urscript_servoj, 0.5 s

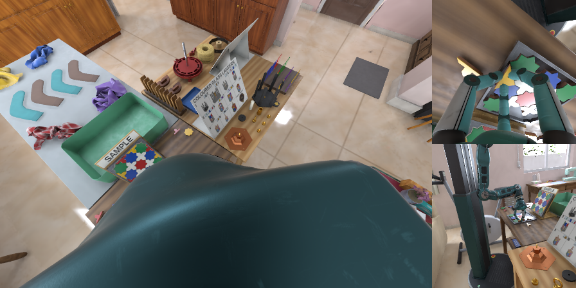R joints -36 -16 112 -40 -98 -90, 281 58 36, 0 0 -100, -51 86 0, 15, tips 0 -11 152, 15 9 151, -16 9 151. Torso joints 739. Base. Camera 84 -24 850, 37 -16 -91, -40 -92 0
servoj([-0.6233, -0.2804, 1.9519, -0.7032, -1.7049, -1.5662])
rq_move(230)
set_thumb([0.000, -0.011, 0.152])
set_index([0.015, 0.009, 0.151])
set_middle([-0.016, 0.009, 0.151])
set_torso([0.739])
set_base([0.000, 0.000, 0.0000])

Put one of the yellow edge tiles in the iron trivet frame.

servoj([-0.6252, -0.2788, 1.9509, -0.7048, -1.7075, -1.5646])
rq_move(219)
set_thumb([0.000, -0.014, 0.153])
set_index([0.018, 0.010, 0.151])
set_middle([-0.018, 0.010, 0.151])
set_base([0.000, 0.000, -0.0001])
